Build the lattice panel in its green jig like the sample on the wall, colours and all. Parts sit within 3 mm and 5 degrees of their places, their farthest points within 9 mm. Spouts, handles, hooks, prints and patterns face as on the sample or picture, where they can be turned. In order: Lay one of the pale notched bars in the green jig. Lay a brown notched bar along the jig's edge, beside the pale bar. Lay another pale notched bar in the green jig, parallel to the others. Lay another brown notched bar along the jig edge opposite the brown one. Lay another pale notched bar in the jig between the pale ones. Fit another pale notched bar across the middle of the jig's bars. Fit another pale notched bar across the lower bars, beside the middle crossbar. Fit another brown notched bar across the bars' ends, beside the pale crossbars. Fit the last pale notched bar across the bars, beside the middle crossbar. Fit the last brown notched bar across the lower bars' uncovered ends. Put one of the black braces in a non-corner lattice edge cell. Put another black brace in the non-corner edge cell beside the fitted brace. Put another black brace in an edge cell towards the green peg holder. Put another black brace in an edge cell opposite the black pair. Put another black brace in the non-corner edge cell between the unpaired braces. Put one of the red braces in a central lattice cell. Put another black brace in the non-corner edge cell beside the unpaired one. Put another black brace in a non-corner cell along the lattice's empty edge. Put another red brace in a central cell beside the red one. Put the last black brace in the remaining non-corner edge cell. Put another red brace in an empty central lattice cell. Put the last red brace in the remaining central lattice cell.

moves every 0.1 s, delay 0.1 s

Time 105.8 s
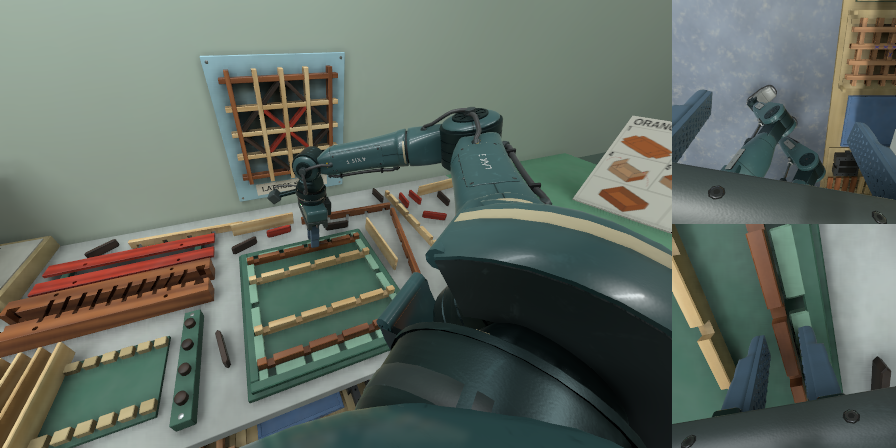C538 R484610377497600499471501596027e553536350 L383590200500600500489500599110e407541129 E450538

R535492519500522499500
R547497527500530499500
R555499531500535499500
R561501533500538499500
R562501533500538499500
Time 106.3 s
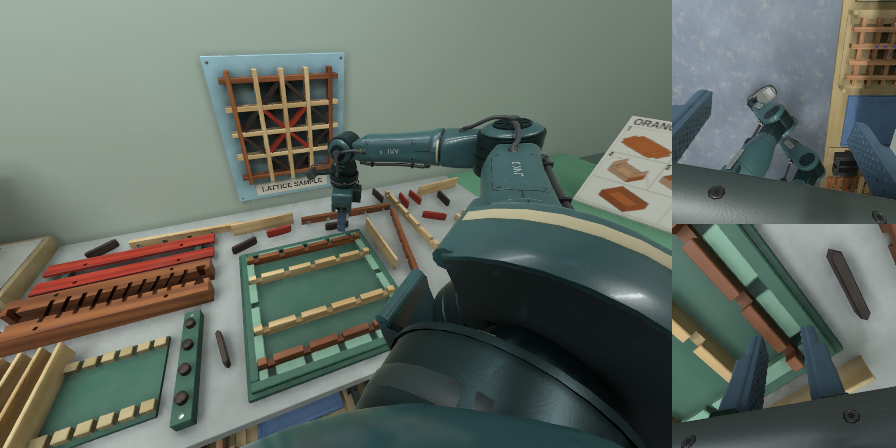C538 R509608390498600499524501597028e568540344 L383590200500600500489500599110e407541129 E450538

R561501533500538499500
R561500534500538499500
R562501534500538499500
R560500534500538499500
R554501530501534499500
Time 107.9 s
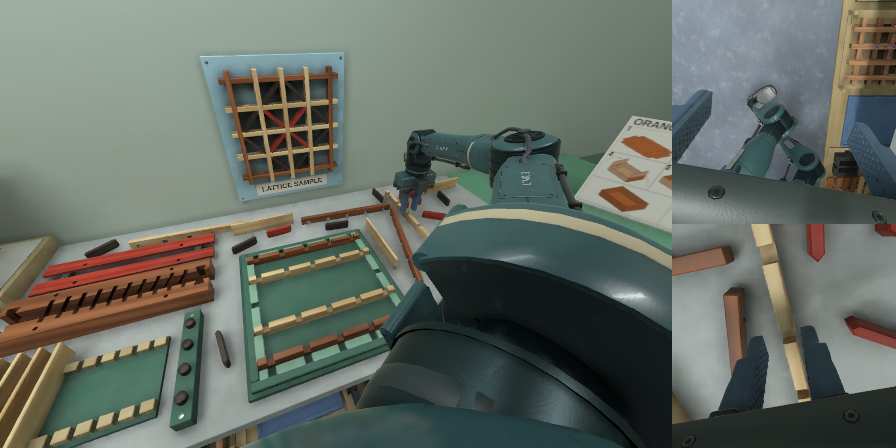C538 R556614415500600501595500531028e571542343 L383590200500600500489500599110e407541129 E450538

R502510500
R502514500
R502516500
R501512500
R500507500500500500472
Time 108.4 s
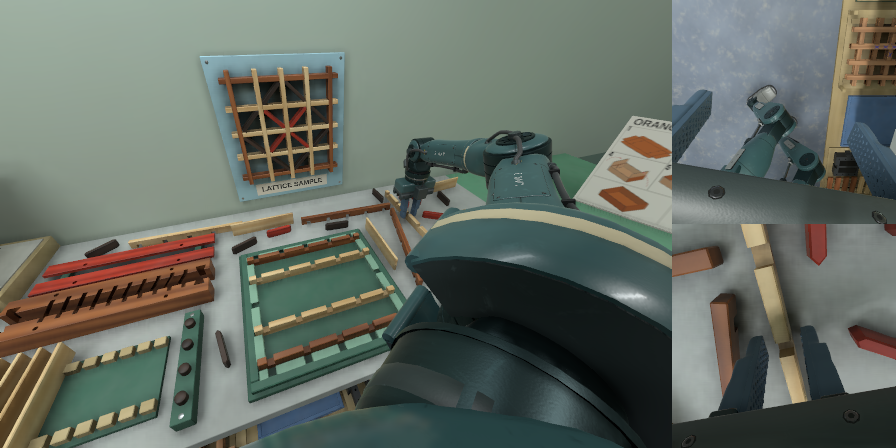C538 R557620415500600501595500531028e569543344 L383590200500600500489500599110e407541129 E450538

hold
hold
hold
R500499500
R500495500
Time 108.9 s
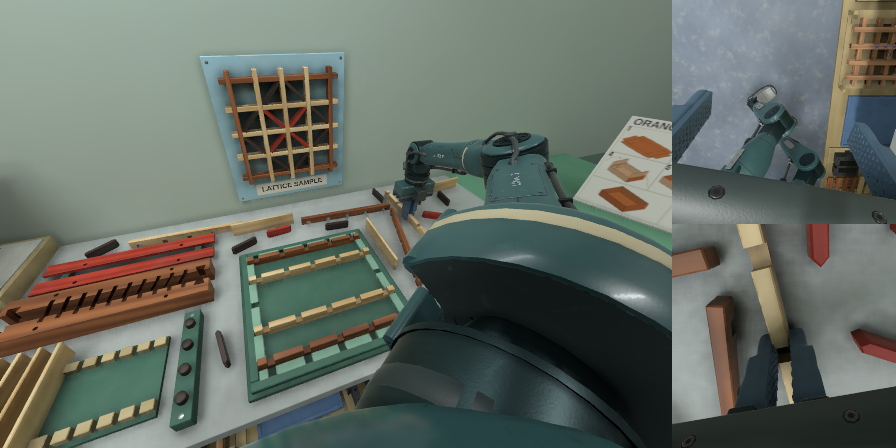C538 R557621415500600501595500531012e569544344 L383590200500600500489500599110e407541129 E450538

R500488500
R500477500
R500470499500499500500
R496469496500497500500
R490475490499493500500
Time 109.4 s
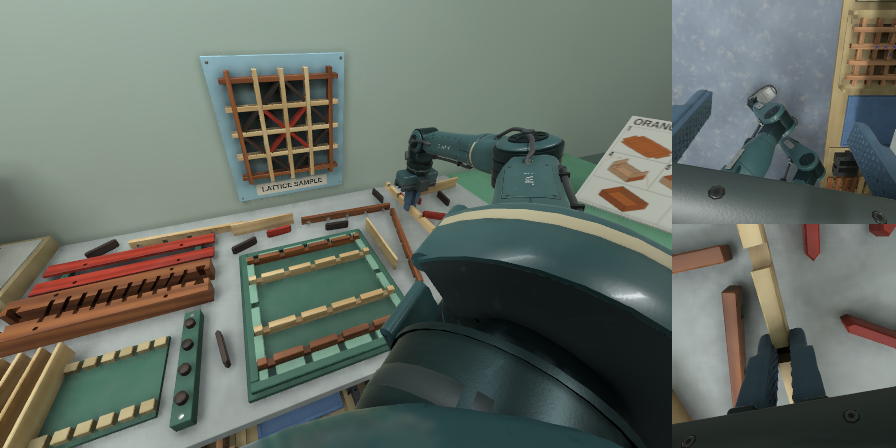C538 R557612415500600501595500532012e572542342 L383590200500600500489500599110e407541129 E450538

R480484479499487500500
R471493468500480500500
R462497458500474500500
R456499452499470500500
R453500449499468500500
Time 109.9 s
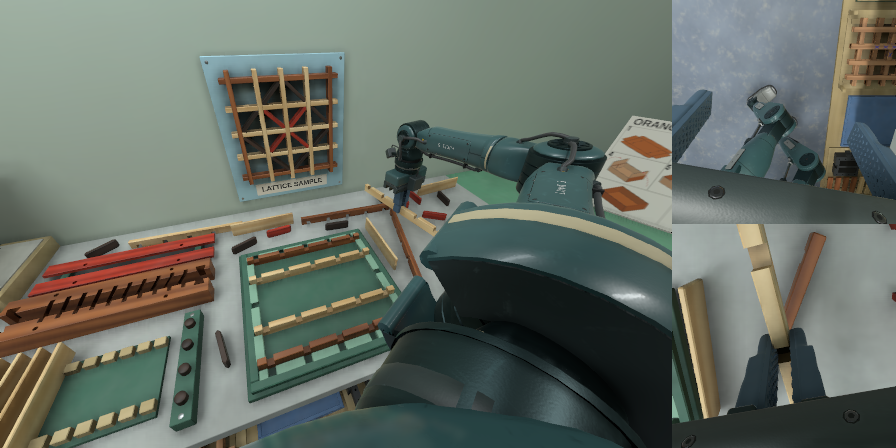C538 R540606398500600501576499565012e582543335 L383590200500600500489500599110e407541129 E450538

R452500448499468501500
R452500448499468501500
R452500448499468501500
R452500448499468500500
R453500448499468500500
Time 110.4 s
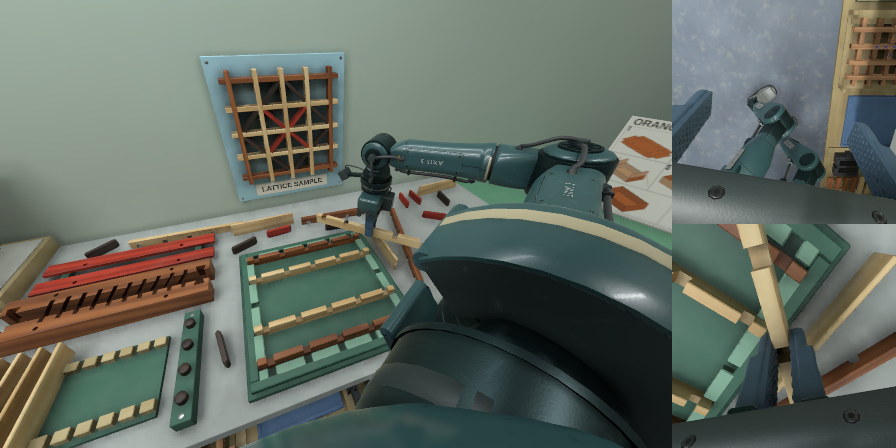C538 R518605374500600501534499594012e583543334 L383590200500600500489500599110e407541129 E450538

R453499449499467500500
R454500450499468500500
R458500454499471500500e470493520 Le500501500
R465500461499476501500e470492517
R475499474499483501500e477492512
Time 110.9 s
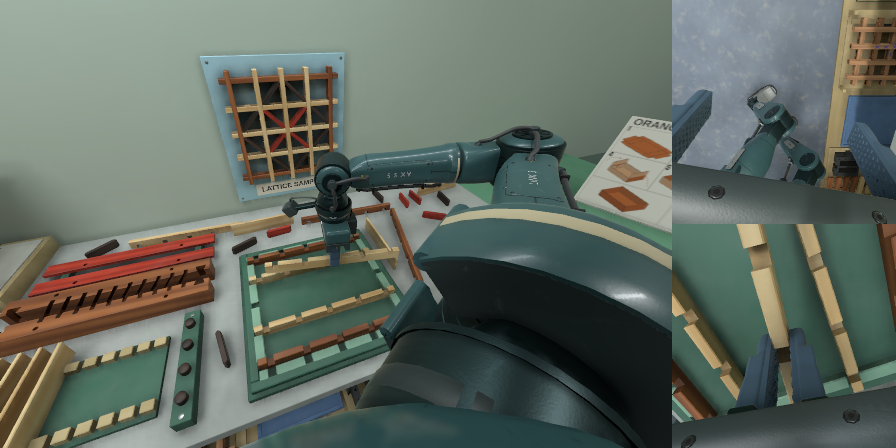C538 R495605349500600500480500598012e571542343 L383590200500600500489500599110e407542129 E450538

R486500483499490500500
R493500493499495500500
hold
R500500500500500500500
hold
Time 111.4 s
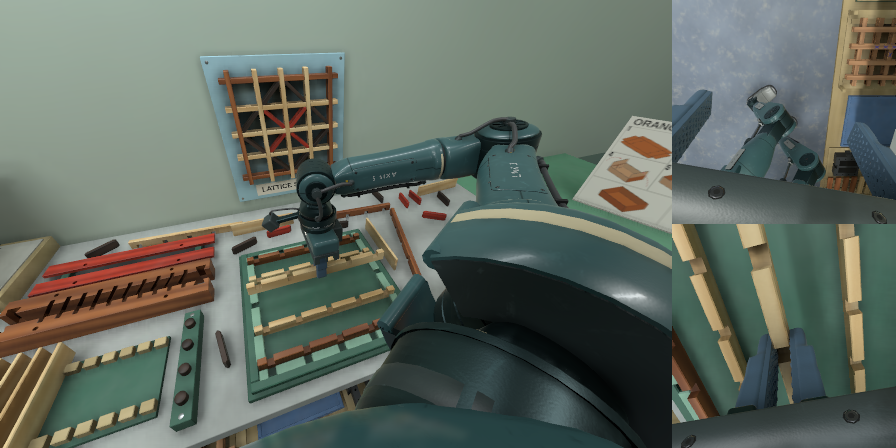C538 R489605343500600499467501594012e564539347 L383590200500600500489500599110e407542129 E450538

hold
R499504501
R498509501
R498518501
R499524500
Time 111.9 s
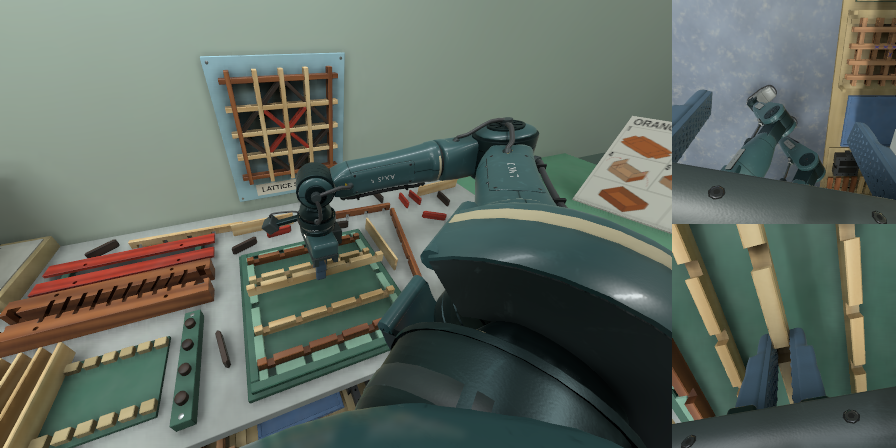C538 R489609344500600499467501594012e563540347 L383590200500600500489500599110e407542129 E450538

R499524500
R500520500
R501515500
R501511500
R500507500
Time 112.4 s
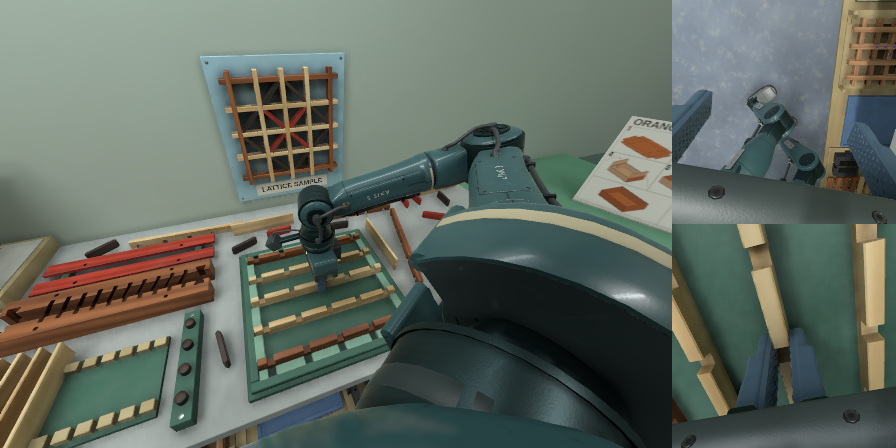C538 R489618344500600499467501594012e561542348 L383590200500600500489500599110e407542129 E450538

R501504500
hold
hold
R500502500500500500514
R500500500
hold
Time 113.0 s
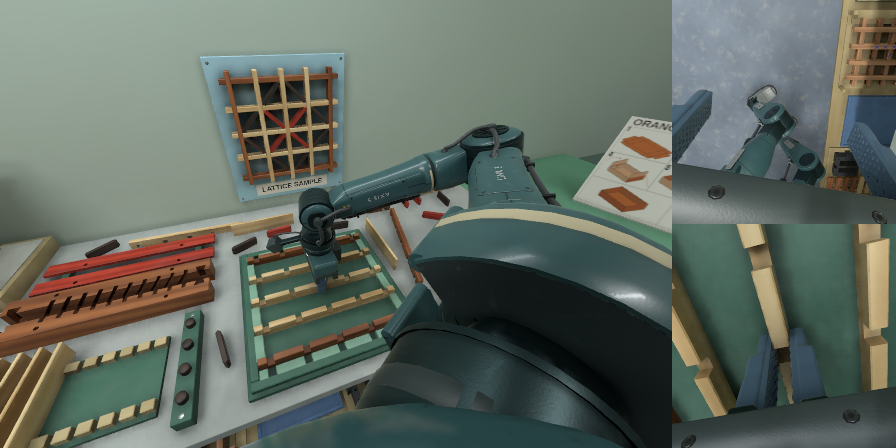C538 R489619344500600500467500594012e561542348 L383590200500600500489500599110e407542129 E450538

R499498500
R500494500
R500489501
R502480501
R505474502500502500503
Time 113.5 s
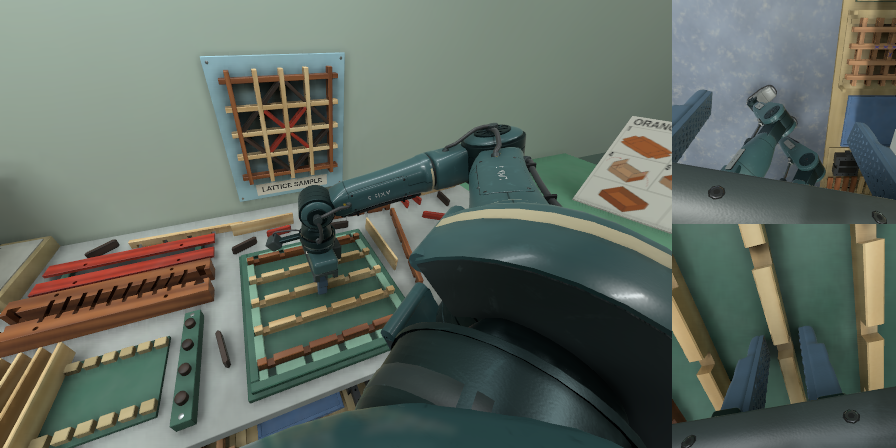C538 R489617344500600500467500594026e561542348 L383590200500600500489500599110e407542129 E450538

R515478505500505500500
R526486510500509500500
R542494516500515500500
R553498520500519500500
R561500522500522500500e550513457
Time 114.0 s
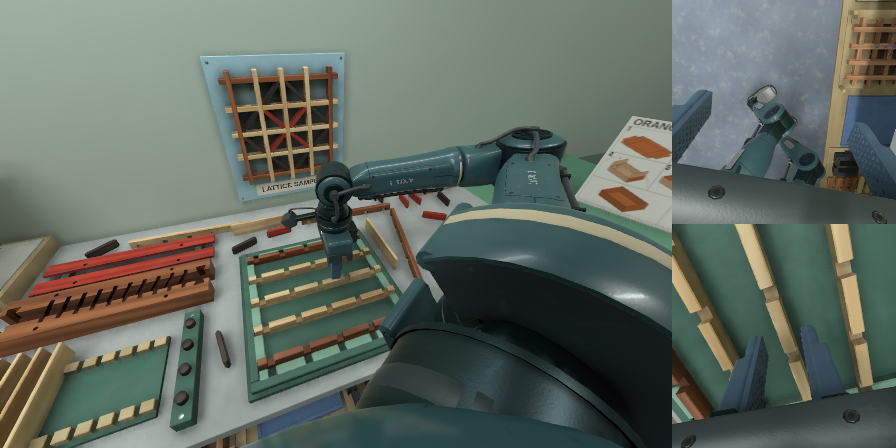C538 R499608348499600500480500598029e574542341 L383590200500600500489500599110e407542129 E450538

R563500524500523500500e545514455
R564501525500523500500e538514455
R565501525500523499500e529512459
R565501525500523499500e523509463
R564501525500522499500e517506469
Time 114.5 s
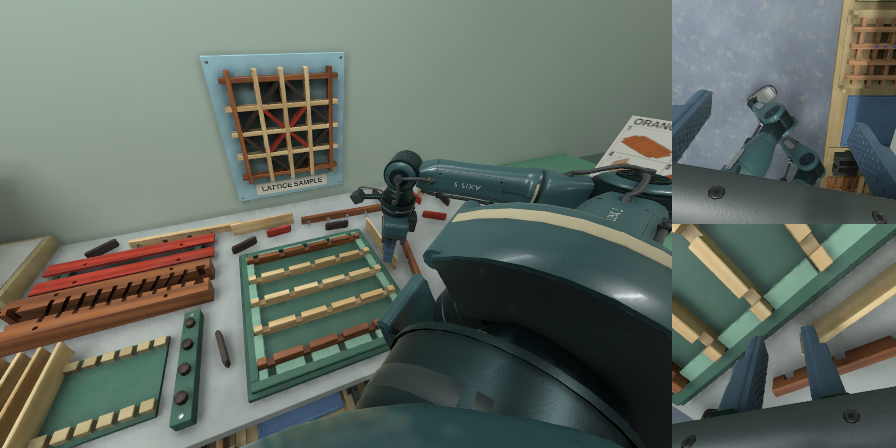C538 R533607360499600500520500598029e596548318 L383590200500600500489500599110e407542129 E450538

R565501525500523499500e513504474
R565501526500523499500e509504480
R565501526500523499500e506502486
R565500526500522500500e503502492
R565500526500523499500e500500500
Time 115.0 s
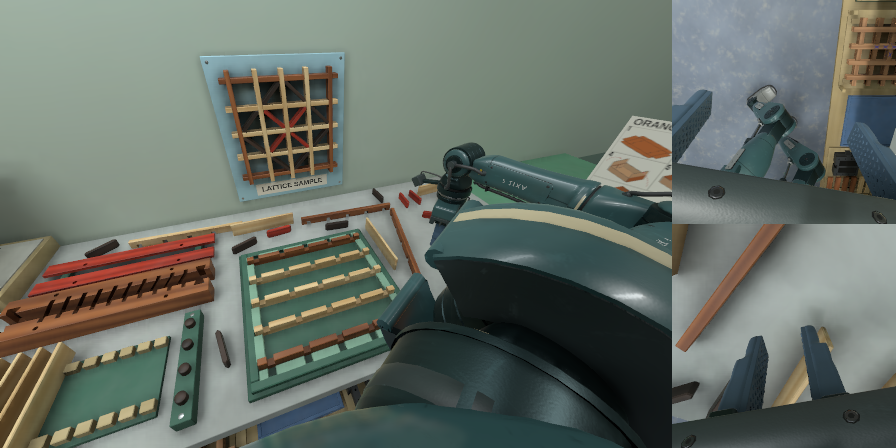C538 R570608374499600500561500579029e602551305 L383590200500600500489500599110e407542129 E450538

R565500526501523499500e498498506
R565500527501523499500e495498512
R565500527501522499500e492497518
R557501525500520499500e488497523
R548502521500517499500
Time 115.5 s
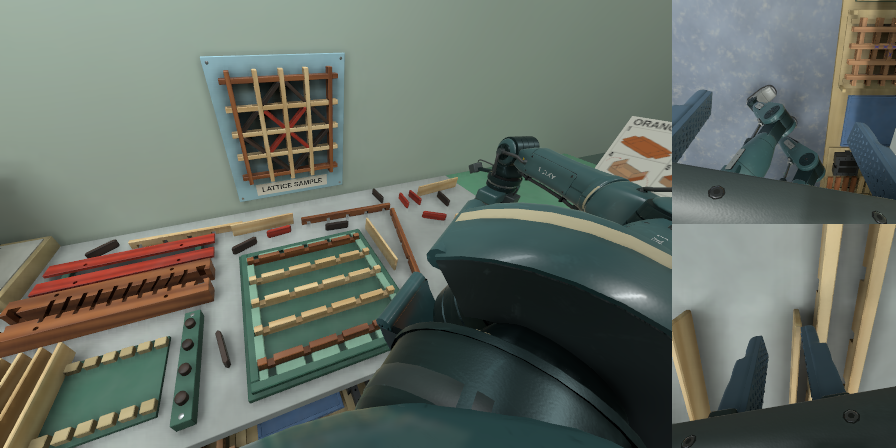C538 R601608385499600500586501552029e600551310 L383590200500600500489500599110e407542129 E450538

R532507515501511499500
R519513510501506499500
R508515506501503499500
R502512503
R500507501500500499500
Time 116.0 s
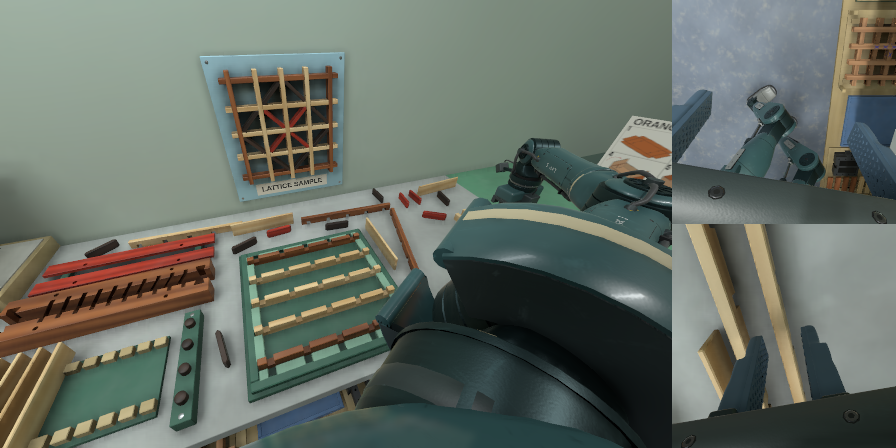C538 R617612391499600500594500535029e595550319 L383590200500600500489500599110e407542129 E450538

hold
R499500501
hold
hold
R499504498
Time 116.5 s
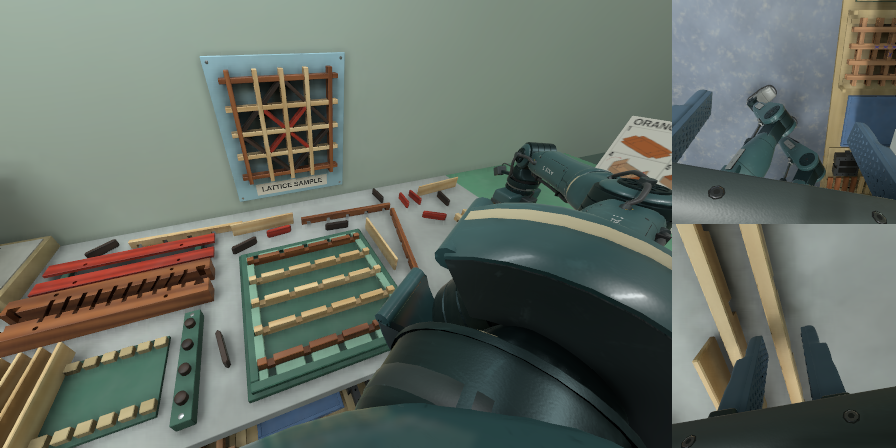C538 R617614391500600500594500535029e595550319 L383590200500600500489500599110e407542129 E450538

R498510497
R498514496
R498515497
R499511497
R500506499500500500472
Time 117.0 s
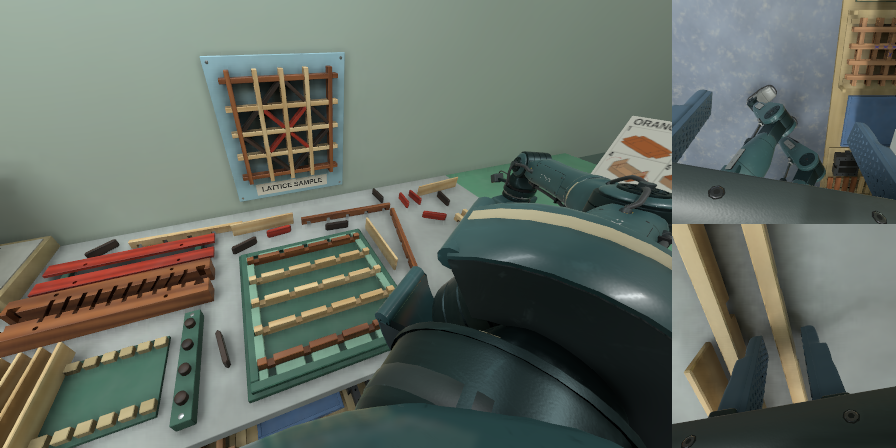C538 R616620390501600500594499535029e595551318 L383590200500600500489500599110e407542129 E450538

hold
hold
hold
hold
hold
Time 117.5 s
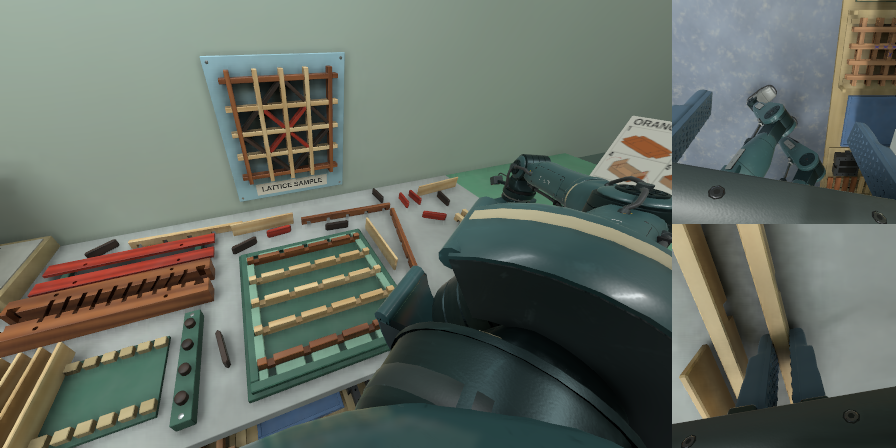C538 R616621389501600500594499535011e595552318 L383590200500600500489500599110e407542129 E450538

hold
R500495500
R500488500e502499497
R500477500e503497496
R500469499e504494495
R494469498e504494493
R486476495e506496489
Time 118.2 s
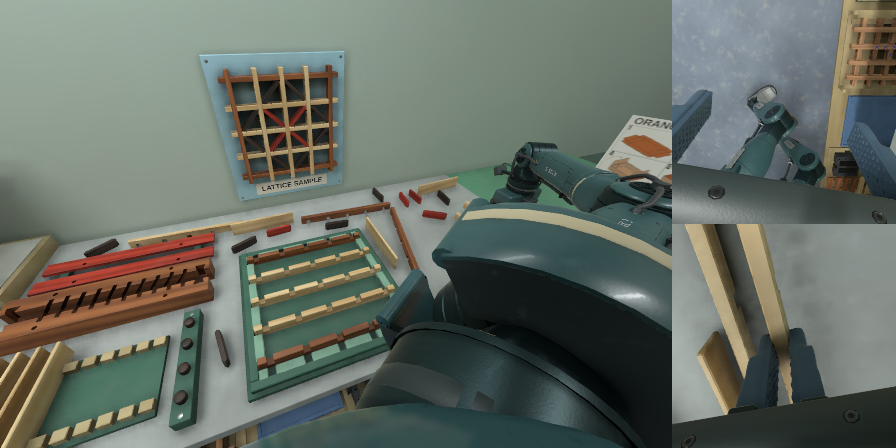C538 R616612389500600501594500535011e596550317 L383589200500600500489500599110e407542129 E450538

R471486490
R458494484
R444497481500500501500
R436500479e507504483
R432500477e504506489
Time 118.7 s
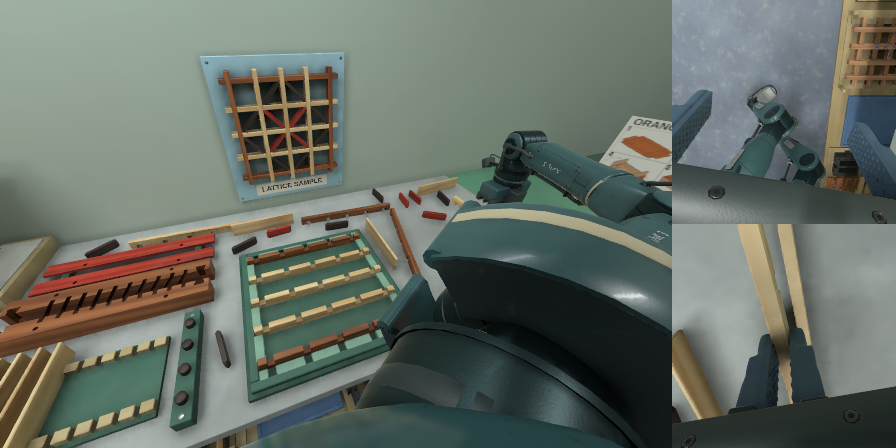C538 R599605384501600501594499535011e601550308 L383590200500600500489500599110e407542129 E450538

R432500477e501503497
R432500477499501501500e499502502
R432501477e496501509
R432500477e493500515
R432500477e490496522
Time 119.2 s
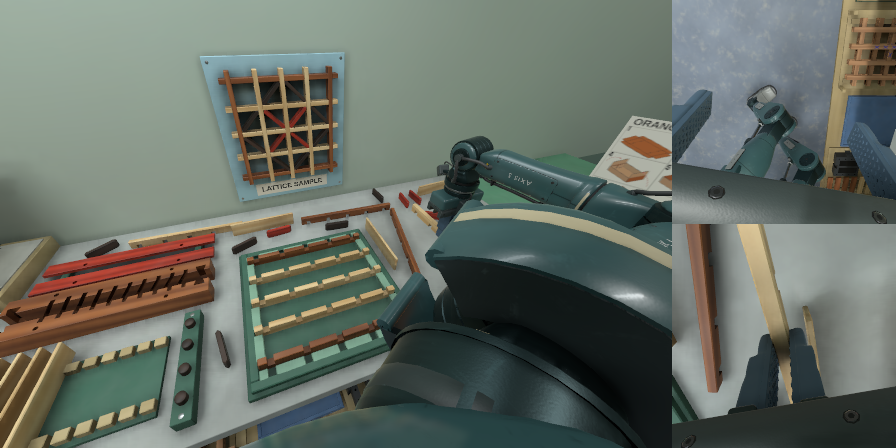C538 R565605373501600501594499534011e601551307 L383590200500600500489500599110e407542129 E450538

R432499478e487495527
R433500478e481495533
R433499478
R434500478
R434500478
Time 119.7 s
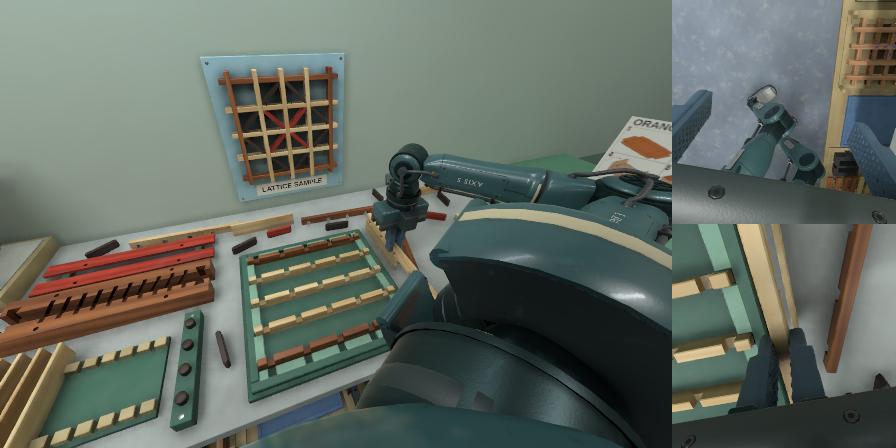C538 R526606360500600501594500534011e590547326 L383590200500600500489500599110e407542129 E450538

R435500478500501500500
R437500479
R441500480
R451502484
R464505489
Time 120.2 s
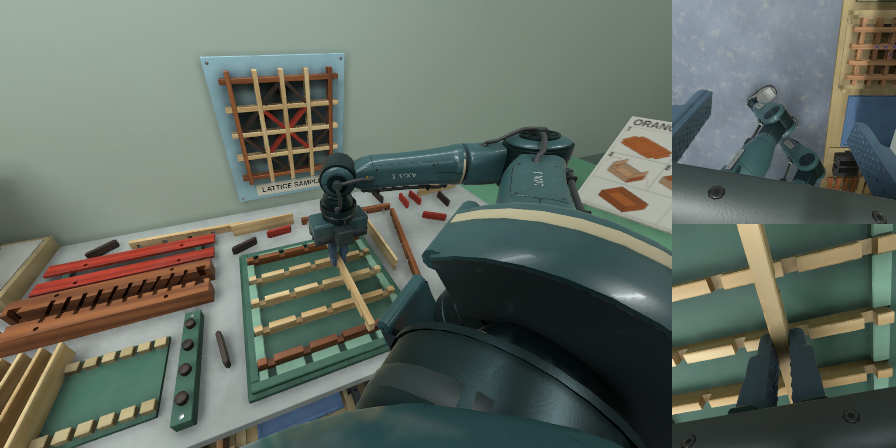C538 R496606351501600501594499533011e570541343 L383590200500600500489500599110e407542129 E450538

R480509494
R491509498
R498506499
hold
hold
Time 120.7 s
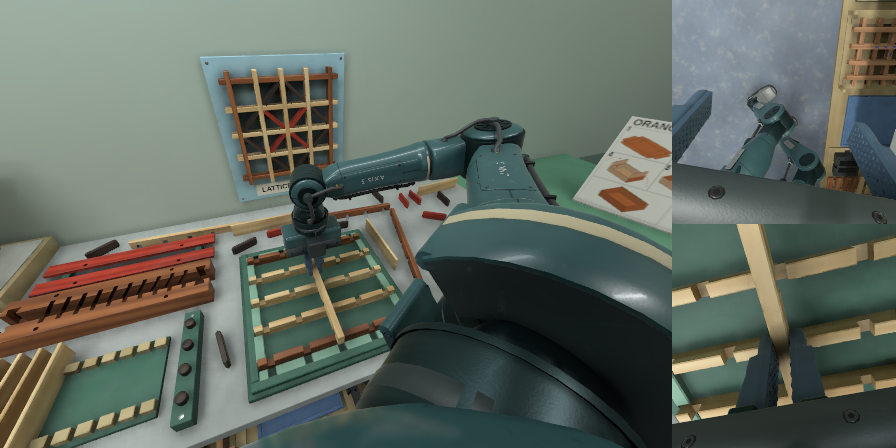C538 R485609347500600500594500533011e559540348 L383590200500600500489500599110e407542129 E450538

hold
hold
hold
R500500501
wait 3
R500501500499501502500
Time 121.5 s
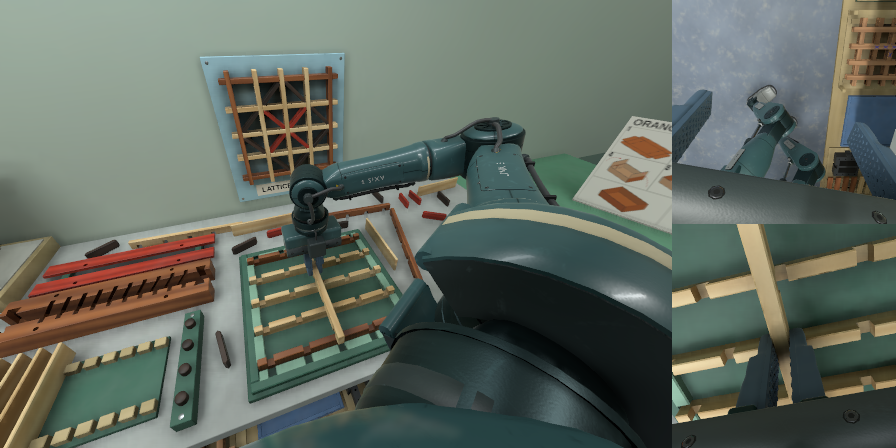C538 R486610347500600500594500533011e560540348 L383590200500600500489500599110e407542129 E450538

R499504500498501504500
R499507500498500505500
R499508500498500504500
R500507500498500503500
R501505501
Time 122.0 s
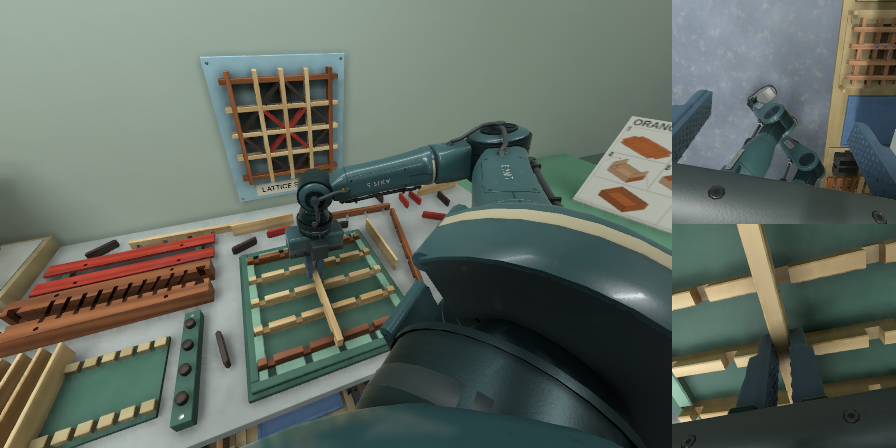C538 R485613347493600497594507532011e562541347 L383590200500600500489500599110e407542129 E450538

R502504501
R503503501
R503505501
R503507500
R502508500
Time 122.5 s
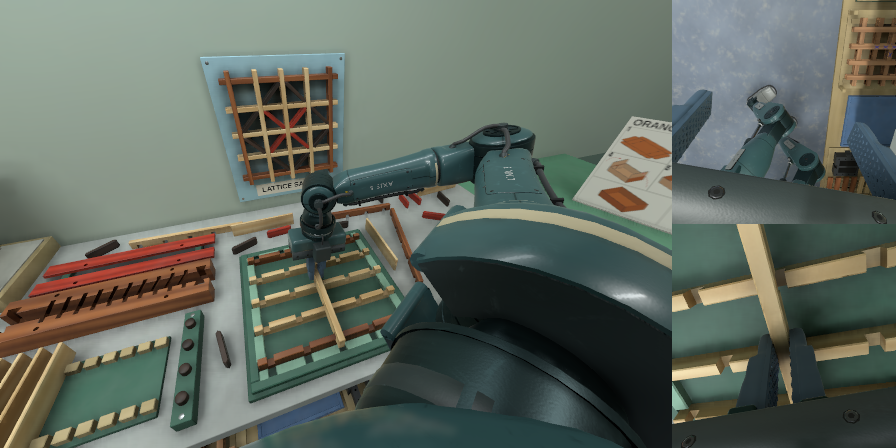C538 R486614348492600497594508533011e563541347 L383590200500600500489500599110e407542129 E450538

R501508500
hold
hold
R500502500
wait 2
R501501500
hold
R503501501
R504501502
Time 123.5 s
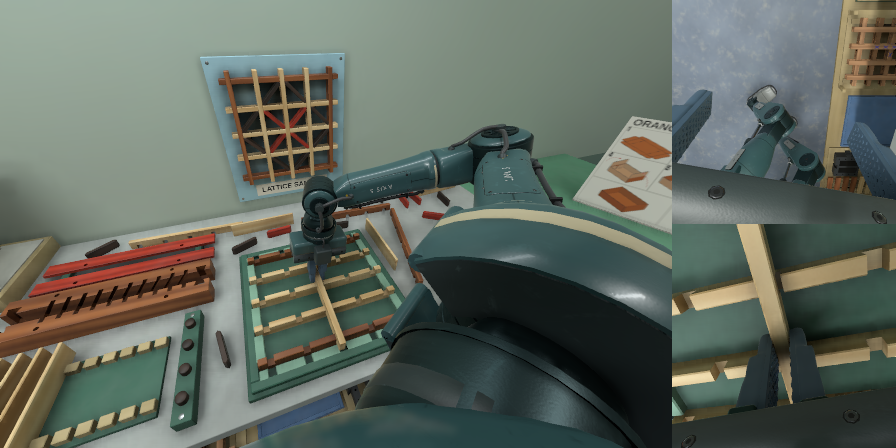C538 R486616348493600497594508533011e563542347 L383590200500600500489500599110e407542129 E450538

R505501502
R506501502
hold
R504502501
R502504501501500498500
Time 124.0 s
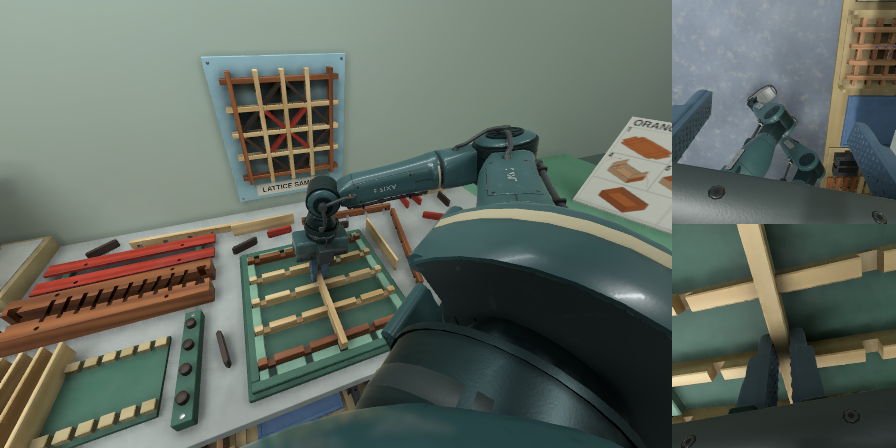C538 R488616348492600497594509532011e565542346 L383590200500600500489500599110e408542129 E450538

R501506500
R499507500501500496500
R499507499501500495500
R499507500502500496500e488497505 Le500501500
R499507500501500497500
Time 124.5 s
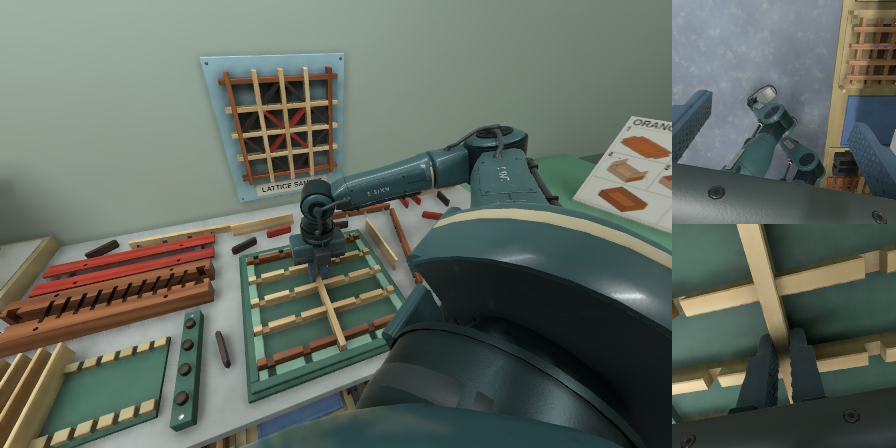C538 R487618348497600498595504532011e561542348 L383590200500600500489500599110e407542129 E450538

R500504500502500498500
R500504500
R500504500500500500500
hold
hold
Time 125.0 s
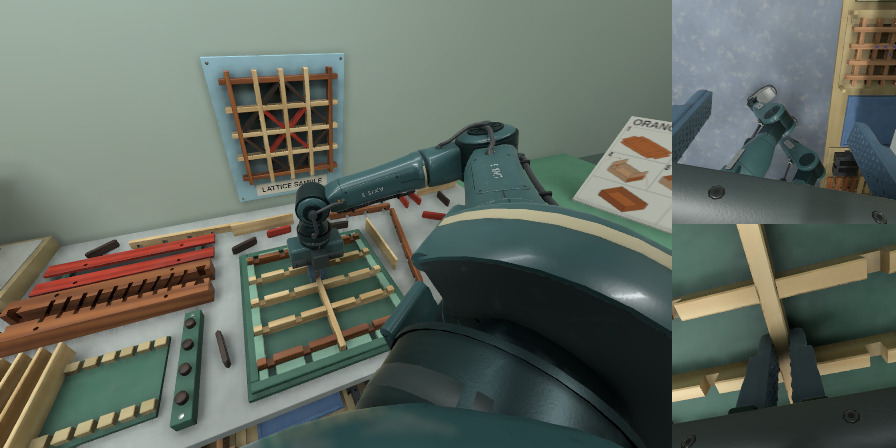C538 R487619348500600499595500532011e559541349 L383590200500600500489500599110e407542129 E450538

R500502500500500500514
R500500501
hold
R499497500
R500493500
R500488500
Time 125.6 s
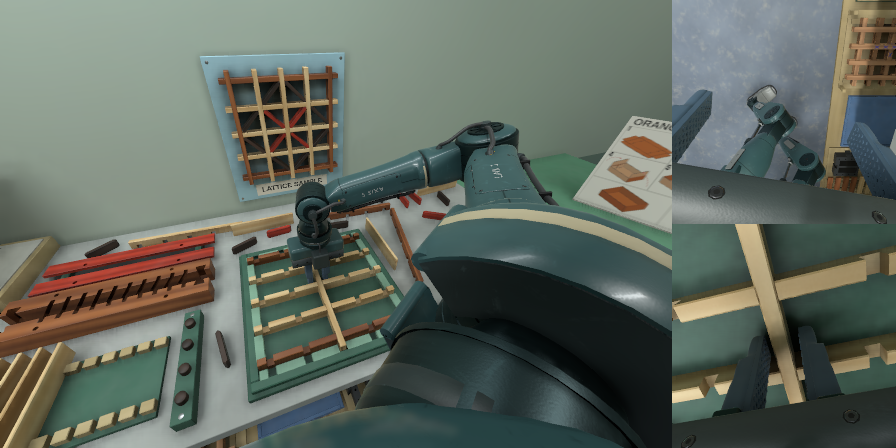C538 R487619348500600499595500532025e559541349 L383590200500600500489500599110e407542129 E450538

R502480501
R506475503500500500503
R517479508
R530488513
R544495520
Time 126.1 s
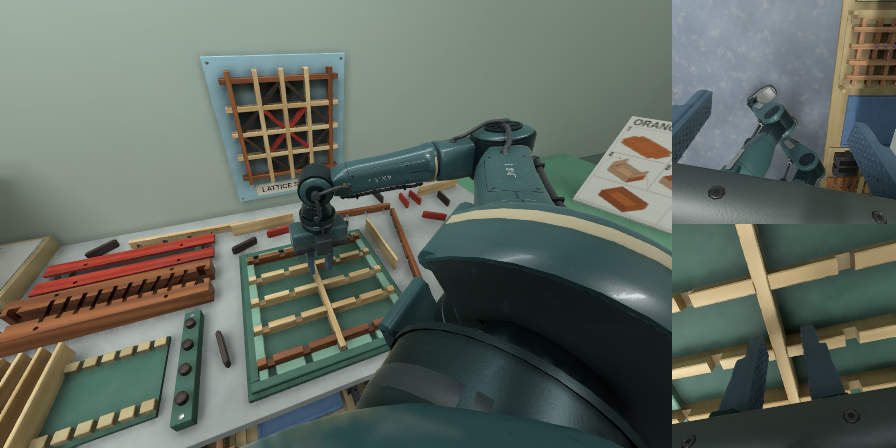C538 R490609350500600499595500532028e564540346 L383590200500600500489500599110e407542129 E450538

R555498525
R562500528
R564501529e541514462
R564501530e534514464
R564501530e526512468
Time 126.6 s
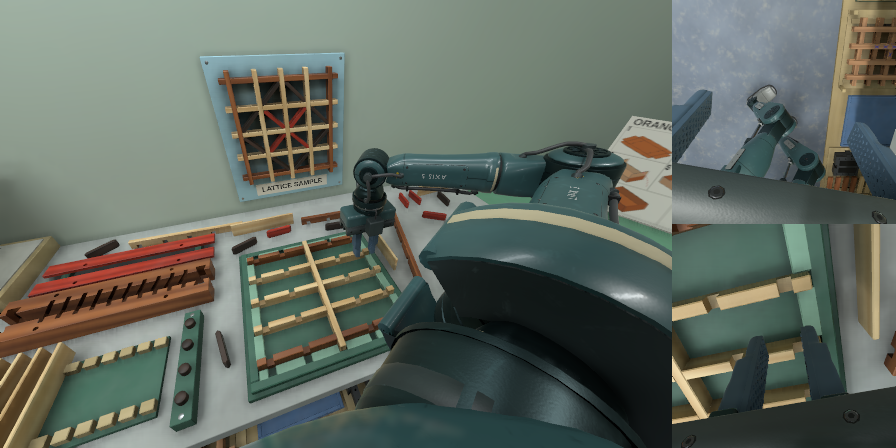C538 R519607362500600499595501532028e586545330 L383590200500600500489500599110e407542129 E450538

R564501530501499500500e521508471
R565501530e516506476
R565501531e511503483
R565501531e506503490
R564500531e503500495
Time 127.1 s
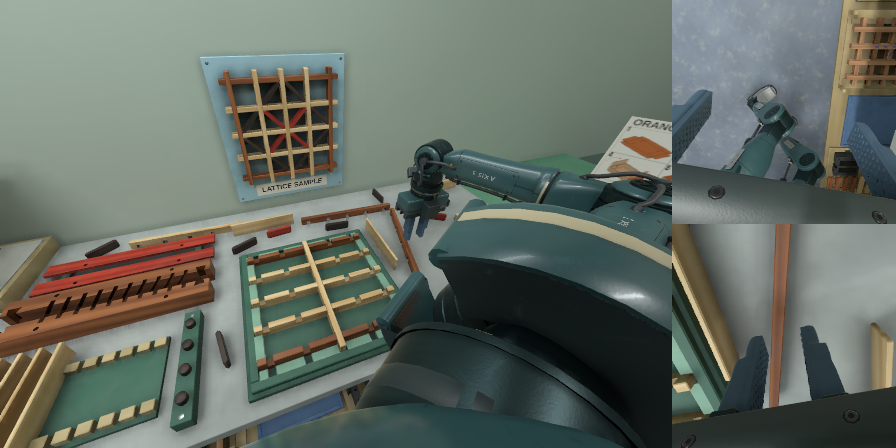C538 R553608378499600500594501533028e597549317 L383590200500600500489500599110e407542129 E450538

R564500531e499499502
R565500531e495498509
R564500531501500499500e492496513
R558500528e489496517
R549502524
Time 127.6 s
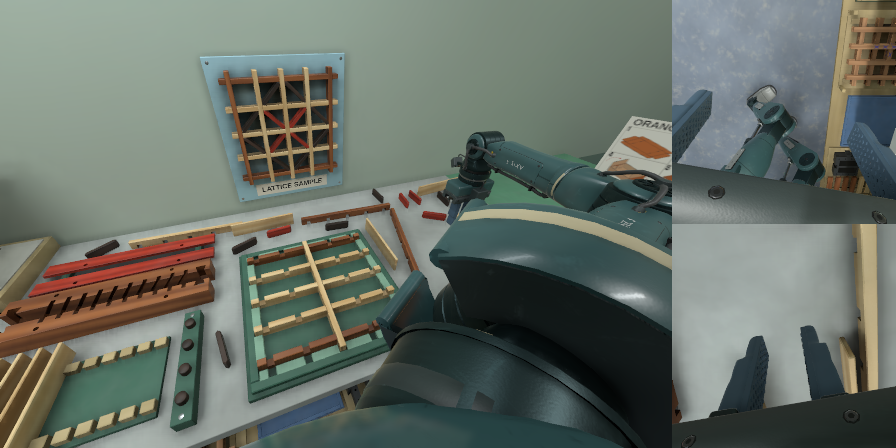C538 R587608393499600500595501533028e596549318 L383590200500600500489500599110e407542129 E450538

R534508518
R520514512
R509515507
R503512503
R500507501
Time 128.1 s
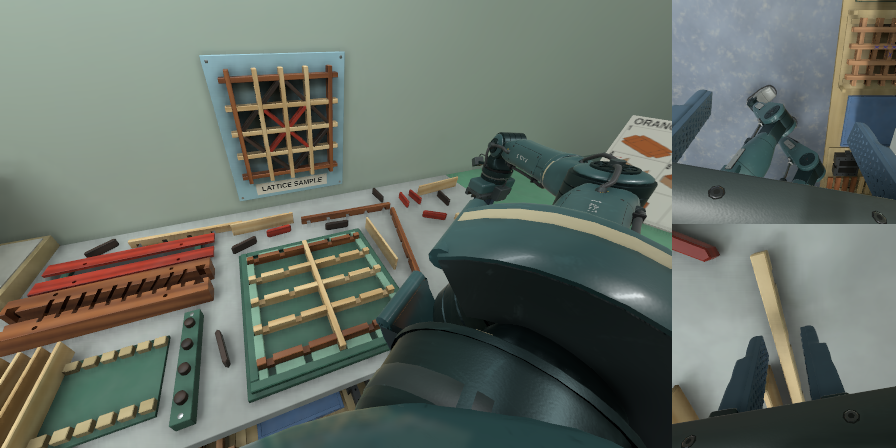C538 R603612400499600500595501533028e590547326 L383589200500600500489500599110e407542129 E450538

hold
hold
hold
R498503498
R497507497
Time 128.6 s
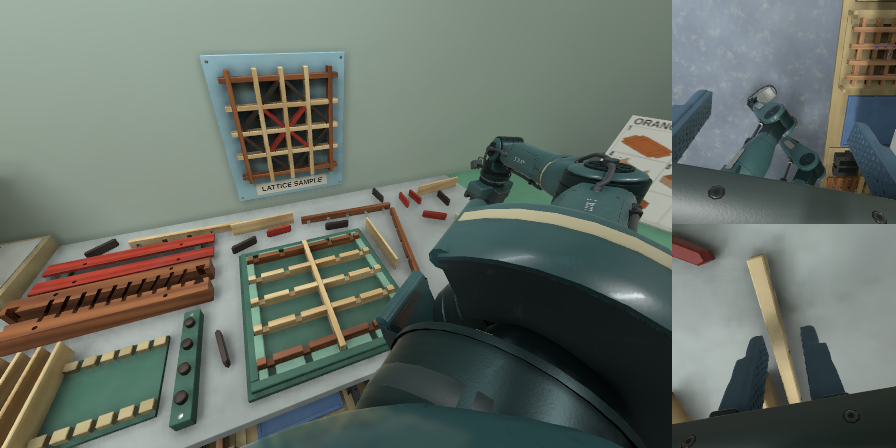C538 R603614400500600501595500533028e590547327 L383589200500600500489500599110e407542129 E450538

R497512496
R497514497
R498513498
R499509499500500500472
R500504500
